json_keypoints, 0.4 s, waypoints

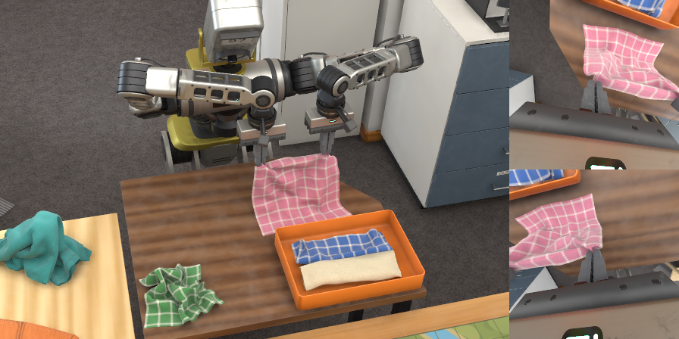R 338 7 965, -1 0 -100, 0 -100 0, 2. L 339 181 966, 0 0 -100, -1 -100 0, 2. Base. Camera 1632 -407 2164, -71 22 -67, 28 96 2
{"right": {"points": [339.1, 6.7, 1085.1, 338.3, 17.9, 965.2, 338.2, -3.9, 965.1]}, "left": {"points": [338.7, 180.4, 1086.4, 338.6, 169.9, 966.4, 338.7, 191.9, 966.5]}, "base": [0.0, 0.0, 0.000]}

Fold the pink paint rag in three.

{"right": {"points": [330.7, 6.6, 1076.1, 329.7, 17.0, 956.2, 329.6, -3.4, 956.1]}, "left": {"points": [331.6, 180.4, 1077.3, 331.3, 170.7, 957.2, 331.4, 191.0, 957.3]}, "base": [-0.1, 0.0, 0.000]}
